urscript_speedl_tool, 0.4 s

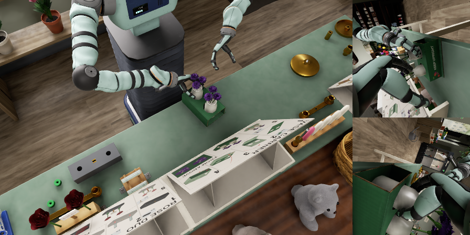R 69 1019 669, 69 53 -49, 57 2 82, 43, tips 13 11 105, 17 67 105, 3 66 106. L 189 951 762, 35 58 -74, 91 -4 41, 70, tips 13 2 105, 18 -80 105, 3 -81 105. Base. Camera 1962, -2 88 47, 100 2 0

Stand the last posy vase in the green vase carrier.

speedl(in_tool([0.000, 0.000, 0.002, 0.00, 0.00, 0.00]), a=5) # right
rq_move(115) # right
set_thumb([-0.005, -0.076, 0.018]) # right
set_index([0.002, 0.051, 0.009]) # right
set_middle([-0.002, 0.031, 0.007]) # right
speedl(in_tool([0.000, 0.000, 0.000, 0.00, 0.00, 0.00]), a=5) # left
rq_move(32) # left
set_thumb([0.000, 0.000, 0.000]) # left
set_index([0.000, 0.000, 0.000]) # left
set_middle([0.000, 0.000, 0.000]) # left
set_base([0.000, 0.000, 0.000])
